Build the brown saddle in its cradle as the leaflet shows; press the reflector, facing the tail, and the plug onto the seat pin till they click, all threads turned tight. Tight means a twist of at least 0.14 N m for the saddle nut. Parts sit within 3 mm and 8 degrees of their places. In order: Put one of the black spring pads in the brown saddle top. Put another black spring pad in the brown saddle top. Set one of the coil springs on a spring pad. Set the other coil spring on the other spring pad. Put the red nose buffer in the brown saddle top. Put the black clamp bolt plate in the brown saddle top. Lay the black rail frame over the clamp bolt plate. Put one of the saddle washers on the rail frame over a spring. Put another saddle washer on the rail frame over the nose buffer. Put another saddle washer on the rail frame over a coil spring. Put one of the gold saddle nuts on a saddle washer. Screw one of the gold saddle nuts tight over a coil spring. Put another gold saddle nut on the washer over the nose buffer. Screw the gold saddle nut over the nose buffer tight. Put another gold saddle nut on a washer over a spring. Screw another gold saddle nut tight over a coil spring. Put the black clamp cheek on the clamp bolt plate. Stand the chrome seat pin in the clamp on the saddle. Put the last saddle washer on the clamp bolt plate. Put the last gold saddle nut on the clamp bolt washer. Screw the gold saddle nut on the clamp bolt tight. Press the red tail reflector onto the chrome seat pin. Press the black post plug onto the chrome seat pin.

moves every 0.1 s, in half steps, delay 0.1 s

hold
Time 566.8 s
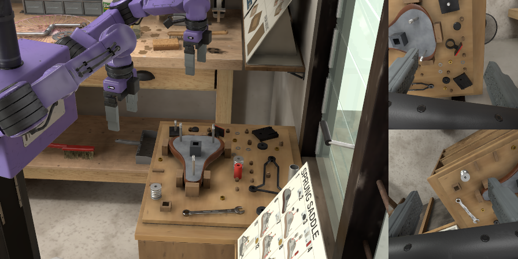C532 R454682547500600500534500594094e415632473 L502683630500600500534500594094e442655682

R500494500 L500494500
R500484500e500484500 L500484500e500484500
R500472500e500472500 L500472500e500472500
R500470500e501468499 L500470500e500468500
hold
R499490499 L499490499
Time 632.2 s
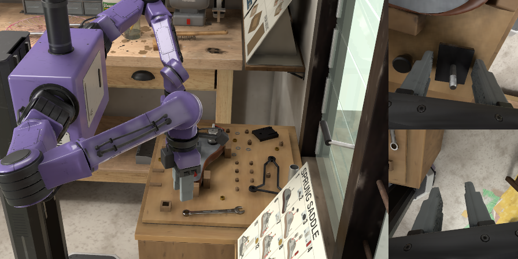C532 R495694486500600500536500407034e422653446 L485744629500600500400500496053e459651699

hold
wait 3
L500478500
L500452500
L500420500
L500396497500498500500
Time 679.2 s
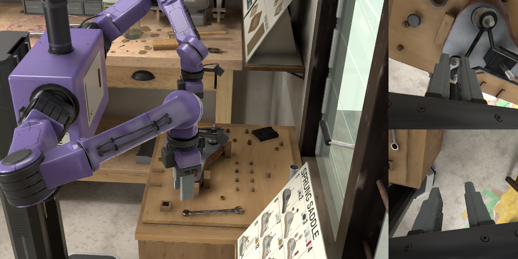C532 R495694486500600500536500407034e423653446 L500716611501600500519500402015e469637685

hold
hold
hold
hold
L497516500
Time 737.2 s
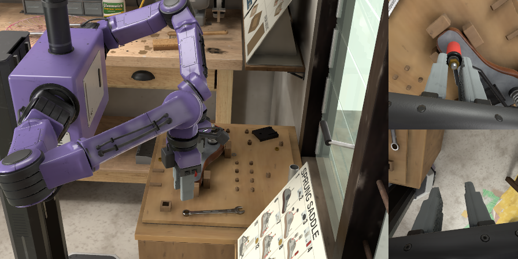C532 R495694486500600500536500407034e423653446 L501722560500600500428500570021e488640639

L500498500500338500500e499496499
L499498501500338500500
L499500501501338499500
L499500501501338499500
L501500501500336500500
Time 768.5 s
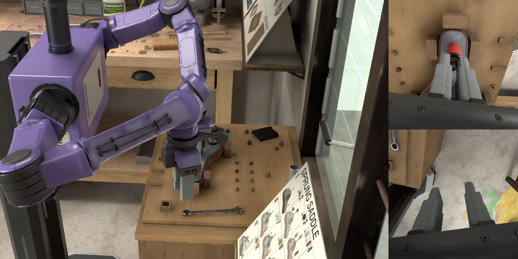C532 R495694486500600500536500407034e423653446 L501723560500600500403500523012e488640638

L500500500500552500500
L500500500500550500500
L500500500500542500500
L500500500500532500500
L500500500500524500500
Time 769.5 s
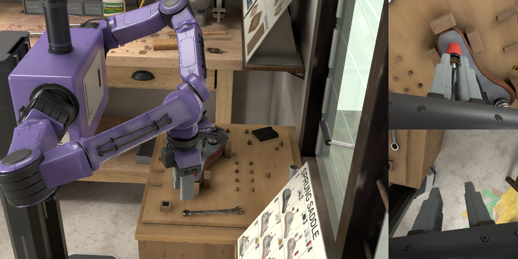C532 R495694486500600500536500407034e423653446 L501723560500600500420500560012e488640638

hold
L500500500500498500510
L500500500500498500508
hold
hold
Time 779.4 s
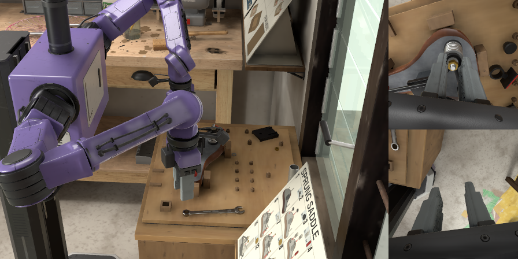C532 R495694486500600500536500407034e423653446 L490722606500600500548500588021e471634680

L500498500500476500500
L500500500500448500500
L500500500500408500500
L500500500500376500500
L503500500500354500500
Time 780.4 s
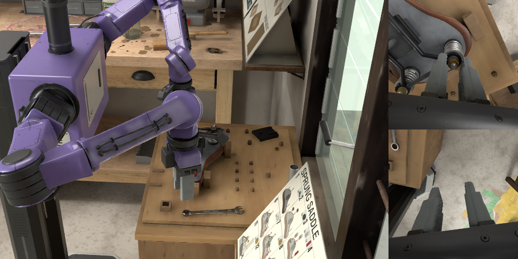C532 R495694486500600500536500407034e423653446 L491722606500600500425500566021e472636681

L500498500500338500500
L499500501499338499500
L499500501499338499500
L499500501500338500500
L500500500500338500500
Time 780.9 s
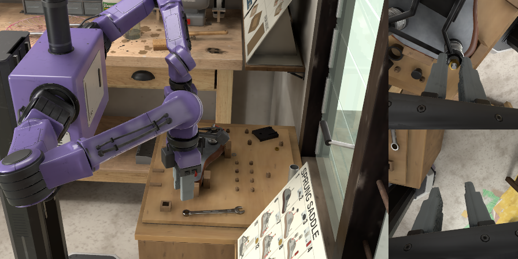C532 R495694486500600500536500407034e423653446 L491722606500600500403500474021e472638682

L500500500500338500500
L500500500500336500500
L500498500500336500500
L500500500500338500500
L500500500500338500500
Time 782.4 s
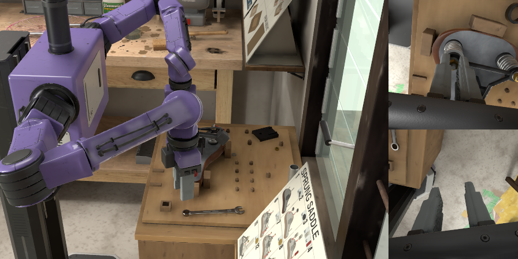C532 R495694486500600500536500407034e423653446 L491722606500600500600500501012e473645685

hold
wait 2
L500500500500524500500
L500500500500552500500
L500500500500592500500
L500500500500624500500
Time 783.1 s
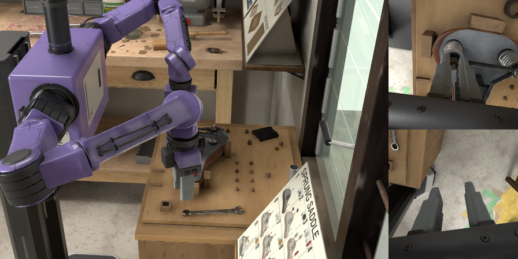C532 R495694486500600500536500407034e423653446 L491722606500600500599500487012e473645685

L500500500500646500500
L500500500500656500500
L500500500500660500500
L499500501500660500500
L499500501500660500500
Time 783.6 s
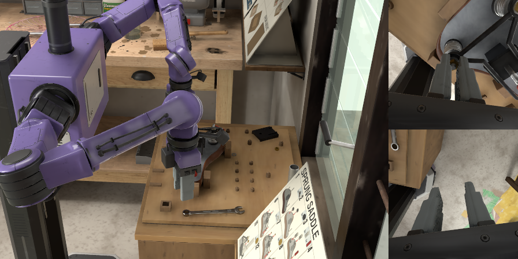C532 R495694486500600500536500407034e423653446 L491722605500600500545500411012e473642684

L499500501501660499500
L499500501501662499500
L499500501500662500500
L499500501500662500500
L500500503500662500500
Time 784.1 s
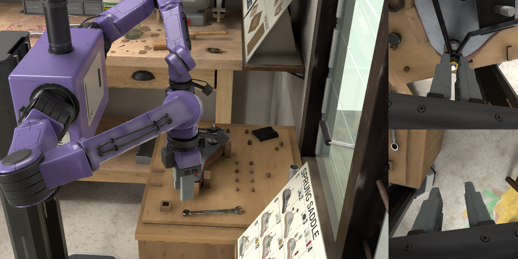C532 R495694486500600500536500407034e423653446 L491722605500600500442500418012e472639683

L500500503500662500500
L500500503500662500500
L501500501500662500500
L501500501500660500500
L501500501500660500500
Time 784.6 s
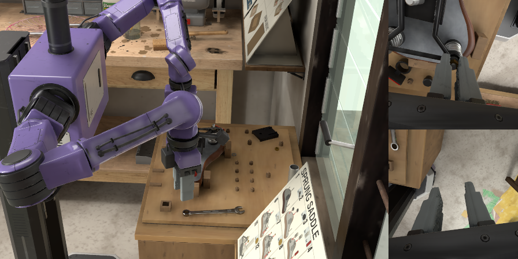C532 R495694486500600500536500407034e423653446 L490722605500600500401500513012e472637682

L501500501500660500500
L501500501500662500500
L501500501499662499500
L501500501499662499500
L501500501499658499500
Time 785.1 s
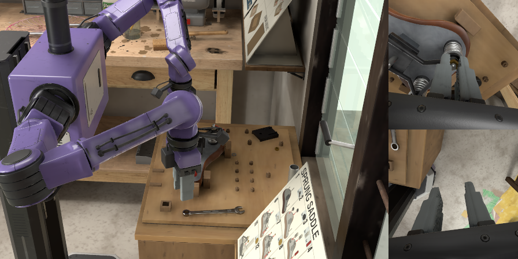C532 R495694486500600500536500407034e423653446 L490722605500600500465500594012e471635681

L501500501500638500500
L501500501500610500500
L501500501500570500500
L501500501500538500500
hold
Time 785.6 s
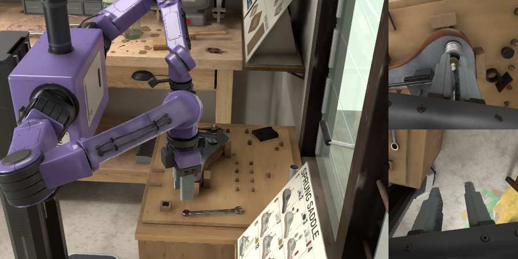C532 R495694486500600500536500407034e423653446 L490722606500600500542500591012e471633680

hold
hold
hold
L501500501500498500510
L501500501500498500508
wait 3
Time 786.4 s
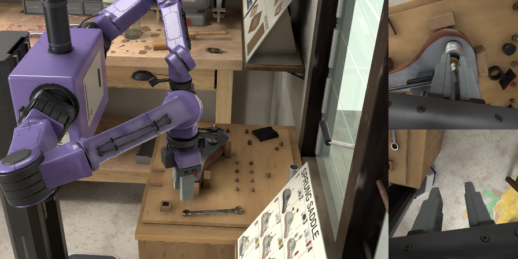C532 R495694486500600500536500407034e423653446 L490722606500600500546500589012e471633680

L500500500
L500500500500496500500
L499500499500476500500
L500500500500448500500
L500500500500408500500
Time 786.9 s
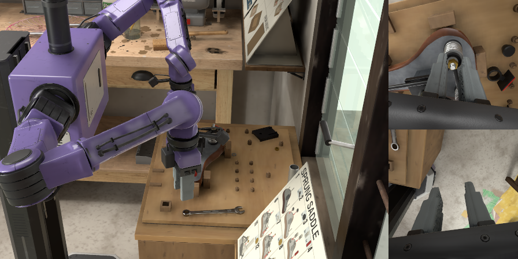C532 R495694486500600500536500407034e423653446 L491722606500600500540500592020e471633680

L500500500500376500500
L500500500500354500500
L500500500500344500500
L500500500500340500500
L500500500500338500500
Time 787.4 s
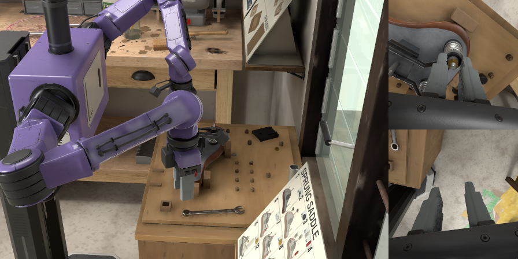C532 R495694486500600500536500407034e423653446 L491722606500600500467500594020e471634681

L500500500500338500500
L500500500500338500500e504516507
L500500500500338500500
L500500500501338499500
L499500501500338500500
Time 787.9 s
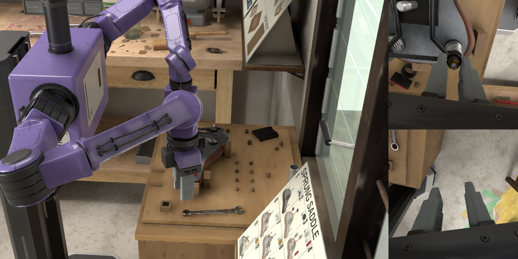C532 R495694486500600500536500407034e423653446 L491722606500600500401500515020e472637682

L500500500500338500500
L500498500500338500500
L500500500500338500500
L500500500500338500500
L500500500500336500500
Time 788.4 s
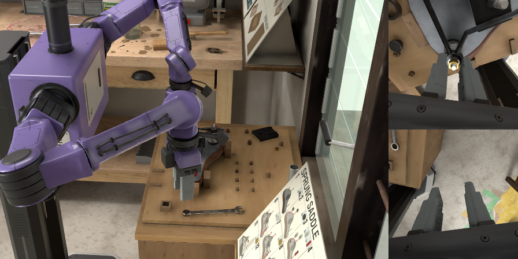C532 R495694486500600500536500407034e423653446 L491722606500600500450500413020e472639683

L499500501500336500500
L499500501500338500500
L500500500500338500500
L500500500501338501500
L500500500501338501500
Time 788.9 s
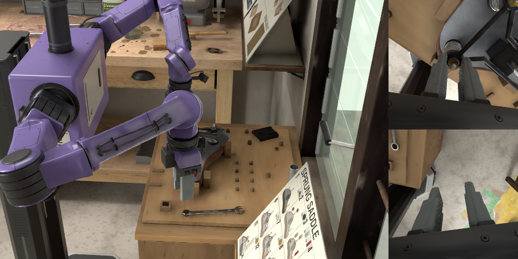C532 R495694486500600500536500407034e423653446 L491722606500600500554500416020e473642684

L500500500500342500500
L500500500500362500500
L500500500500388500500
L500500500500428500500
L500500500500462500480
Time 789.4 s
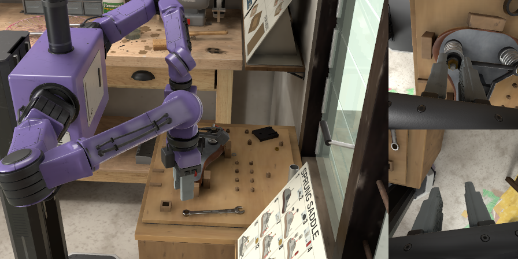C532 R495694486500600500536500407034e423653446 L491722606500600500600500494020e473645685

hold
hold
hold
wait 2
L500500500500524500500
L500500500500552500500
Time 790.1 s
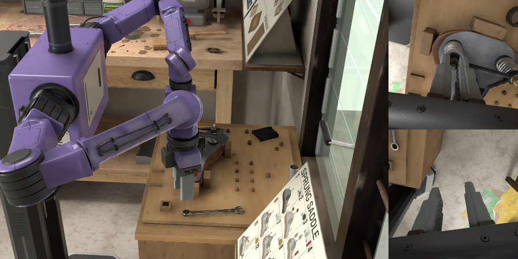C532 R495694486500600500536500407034e423653446 L491722606500600500600500505012e473646685

L500500500500592500500
L500500500500624500500
L500500500500646500500
L500500500500656500500
L500500500500660500500
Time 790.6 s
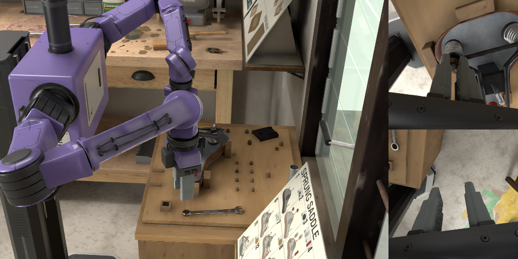C532 R495694486500600500536500407034e423653446 L491722606500600500580500440012e473644684

L499500501500662500500
L499500501500662500500
L499500501500662500500
L499500501500662500500
L499500501500662500500
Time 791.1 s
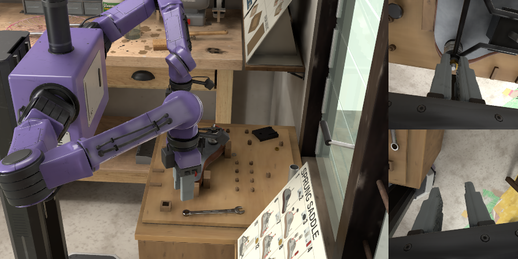C532 R495694486500600500536500407034e423653446 L491722606500600500484500401012e473640683

L499500501500662500500
L499500501500664500500
L499500501500664500500
L499500501500662500500
L499500501500662500500
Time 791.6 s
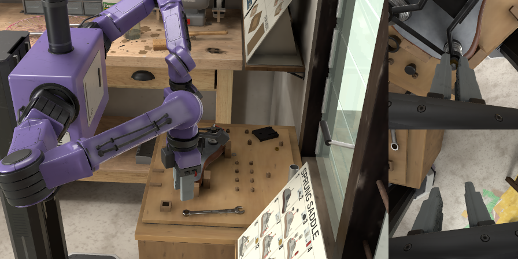C532 R495694486500600500536500407034e423653446 L491722605500600500405500469012e472638682

L499500501500662500500
L499500501500662500500
L500500503501662501500
L500500503501662501500
L501500501500662500500
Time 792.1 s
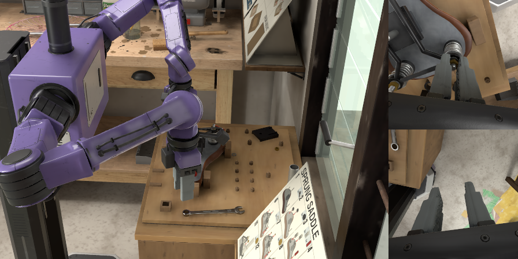C532 R495694486500600500536500407034e423653446 L491722605500600500428500570012e472635681

L501500501500662500500
L501500501500658500500
L501500501501638499500
L500500500501612499500
L500500500501572499500
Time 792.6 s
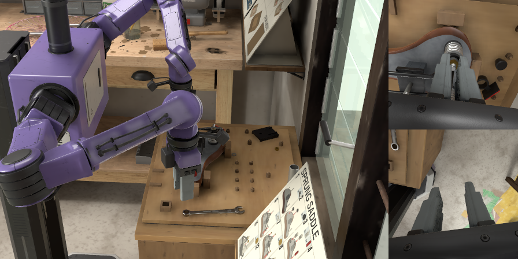C532 R495694486500600500536500407034e423653446 L491722606500600499515501599012e471634680

hold
hold
hold
L500500500500502500500
hold
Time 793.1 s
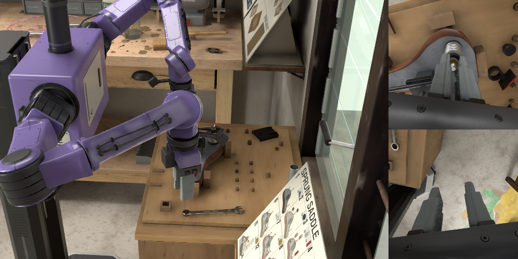C532 R495694486500600500536500407034e423653446 L491722606500600500545500589012e471633680

hold
L500500500500500500510
L500500500500500500508
L500500500500496500500
L500500500500476500500
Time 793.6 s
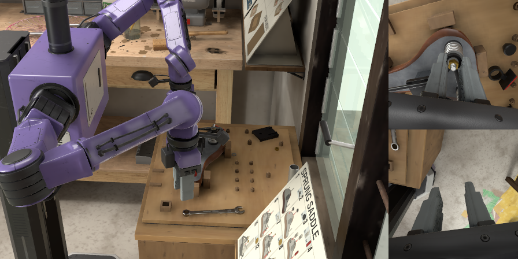C532 R495694486500600500536500407034e423653446 L491722606500600500546500589020e471633680

L500500500500448500500
L500500500500408500500
L500500500500376500500
L500500500500354500500
L500498500500344500500
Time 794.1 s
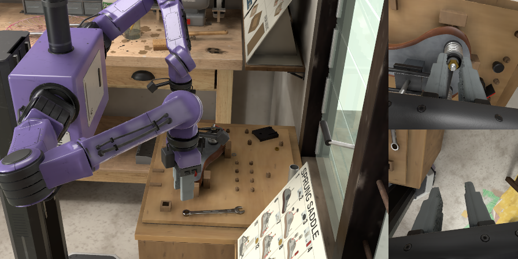C532 R495694486500600500536500407034e423653446 L491723606500600500498500600020e472634680

L500498500500340500500
L500500500500338500500
L500500500500338500500e503518509
L500500500500338500500
L500500500500338500500
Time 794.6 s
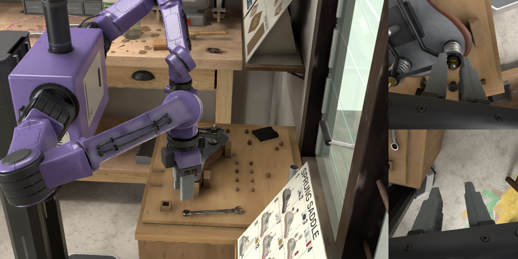C532 R495694486500600500536500407034e423653446 L491722605500600500411500546020e472635681

L499500501500338500500
L499500501500338500500
L500500500501338499500
L500500500501336499500
L500500500500336500500
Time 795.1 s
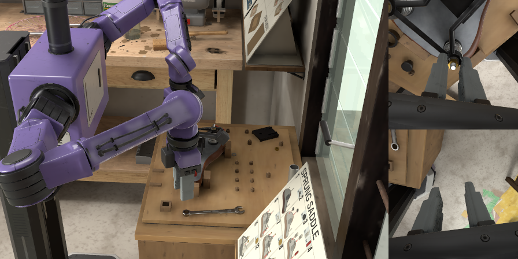C532 R495694486500600500536500407034e423653446 L491722606500600500418500442020e472638682

L500500500500338500500
L500500500500338500500
L500500500500338500500
L500500500500338500500
L500500500500338500500
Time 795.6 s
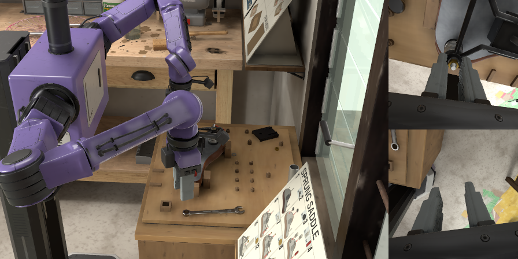C532 R495694486500600500536500407034e423653446 L491722606500600500514500401020e473641683

L500500500500338500500
L499500501500338500500
L500500500500342500500
L500500500500362500500
L500500500501388501500
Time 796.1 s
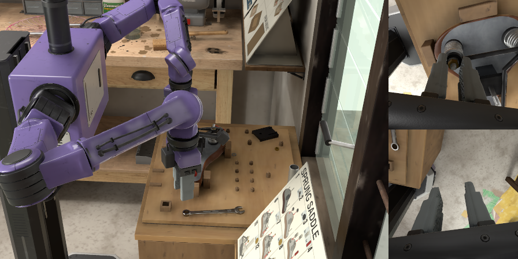C532 R495694486500600500536500407034e423653446 L491722606500600500594500465020e473644685

L500500500500428500500
L500500500500462500480
hold
hold
hold
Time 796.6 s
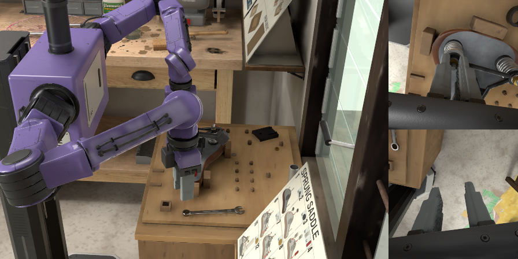C532 R495694486500600500536500407034e423653446 L491722606500600500600500505012e473646685

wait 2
L500500500500522500500
L500500500500548500500
L500500500500586500500
L500500500500614500500
L500500500500634500500
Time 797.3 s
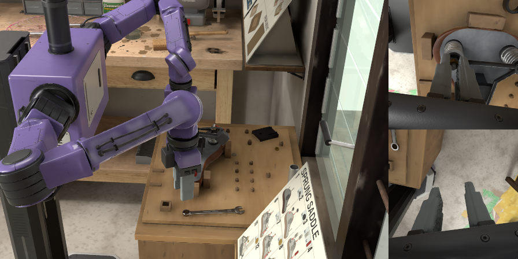C532 R495694486500600500536500407034e423653446 L491722606500600500599500485012e473645685

L500500500500644500500
L500500500500648500500
L500500500500650500500
L500500500500650500500
L500500500499650499500
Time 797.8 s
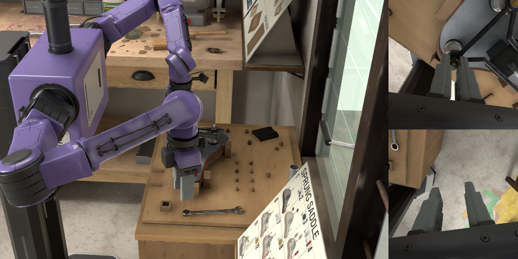C532 R495694486500600500536500407034e423653446 L491723606500600500537500407012e473642683

L500500500499650499500
L500500500500650500500
L500500500500650500500
L500500500500650500500
L500500500500650500500
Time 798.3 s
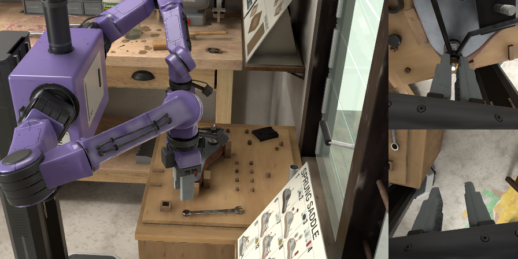C532 R495694486500600500536500407034e423653446 L491723606500600500441500419012e473639682

L500500500500650500500
L500500500500650500500
L500500500500650500500
L500500500500650500500
L500500500500650500500
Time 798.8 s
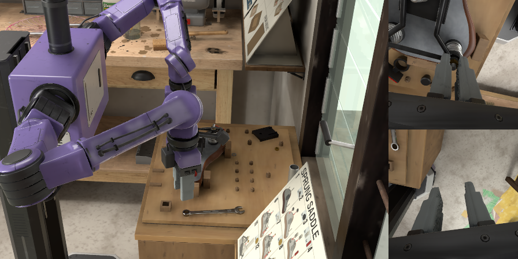C532 R495694486500600500536500407034e423653446 L491723606500600500400500507012e472637681

L500500500500648500500
L500500500500650500500
L500500500500650500500
L500500500500650500500
L500500500500650500500
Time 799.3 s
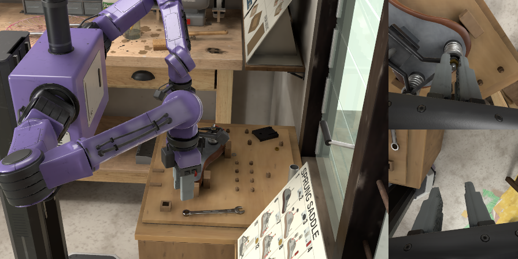C532 R495694486500600500536500407034e423653446 L491723606500600500453500588012e472635681

L500500500500646500500
L500500500500628500500
L500500500500602500500
L500500500500566500500
hold
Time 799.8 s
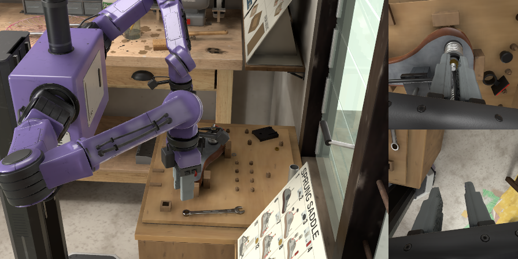C532 R495694486500600500536500407034e423653446 L491723606500600499531500595012e471634680

hold
hold
hold
hold
L500500500500500500510
L500500500500500500508
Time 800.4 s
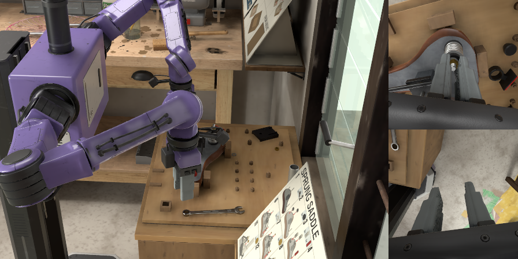C532 R495694486500600500536500407034e423653446 L491723606500600500546500589012e471633680

hold
hold
L499500501500496500500
L499500501500476500500
L500500500500448500500
L500500500500408500500
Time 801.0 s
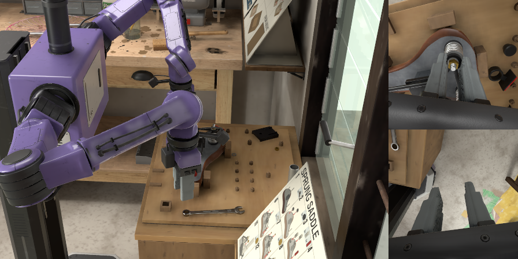C532 R495694486500600500536500407034e423653446 L491723606500600500543500590020e471633680

L500500500500376500500
L500500500500354500500
L500500500500344500500
L500500500500340500500
L500500500500338500500
